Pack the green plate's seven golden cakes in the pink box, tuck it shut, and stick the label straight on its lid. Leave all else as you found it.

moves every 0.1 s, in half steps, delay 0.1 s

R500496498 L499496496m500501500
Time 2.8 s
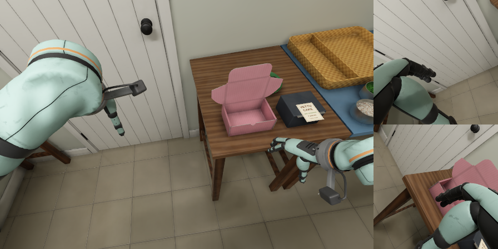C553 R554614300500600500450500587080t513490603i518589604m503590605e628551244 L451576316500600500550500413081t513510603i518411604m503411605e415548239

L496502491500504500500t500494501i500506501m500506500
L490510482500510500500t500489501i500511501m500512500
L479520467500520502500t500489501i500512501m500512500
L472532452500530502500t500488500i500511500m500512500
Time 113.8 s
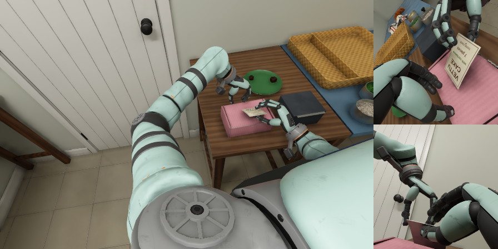C553 R550624352424536554504420560017t513524604i518553605m503554605e636621266 L536626370498600498402498480031t513483605i517439605m503440605e471585310

Rt500499500i500498500m500497500
Ri500496500m500495500
Ri500495500
Ri500495500m500495500
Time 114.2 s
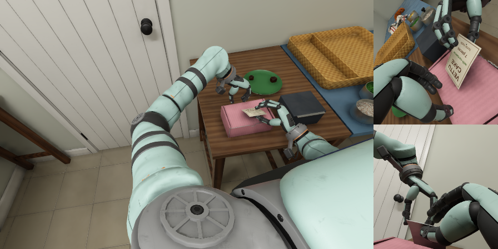C553 R550624352424536554504420560016t513523604i518552605m503551605e636621266 L536626370498600498402498480030t513482605i517439605m503440605e471585310

Ri500495500m500495500
Ri500495500m500495500
Ri500495500m500495500
Rt500503500i500499500m500500499
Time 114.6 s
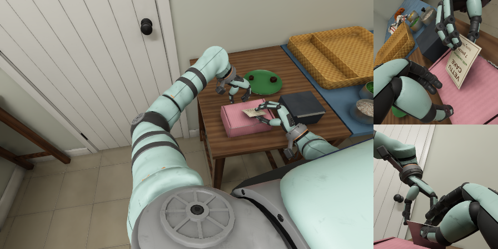C553 R550624352424536554504420560010t513523604i518546605m503546605e636621266 L536626370498600498402498480030t513482605i517439605m503440605e471585310

Rt500507499i499498498m500500499
Rt501510497i499496497m501499498
Rt501509498
Rt501507498i500496499m500497499
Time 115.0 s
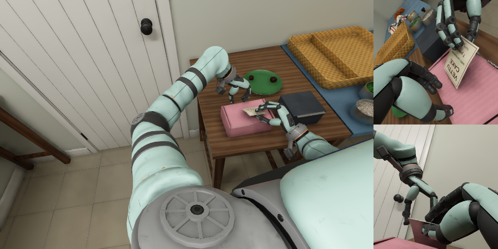C553 R550624352424536554504420560002t513528603i517542604m503544604e636621266 L536626370498600498402498481030t513482605i517439605m503440605e471585310

hold
Rt500504499i500496499
Rt500505499i500495498m500498500
hold
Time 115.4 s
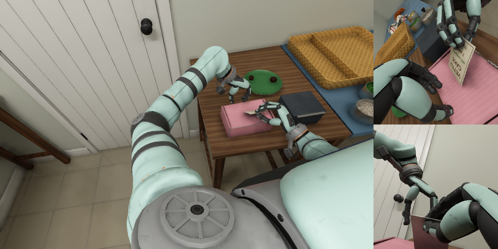C553 R550624352424536554504420560000t513531603i517541604m503542604e636621266 L536626370498600498402498481030t513482605i517439605m503440605e471585310

Rm500497500
Rt500506498
Ri499495499
Rt500507498
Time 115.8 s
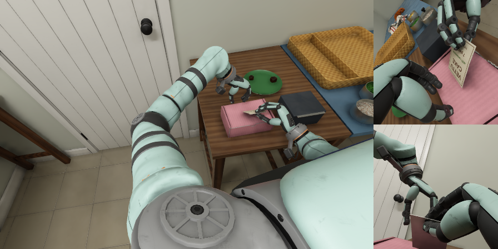C553 R550624352424536554504420560000t513531603i518540604m503541605e636621266 L536626370498600498402498481030t513482605i517439605m503440605e471585310

R500490502i499494498m501497499
R499484506t500508498
R492486514504500501500
R486492521510500500500
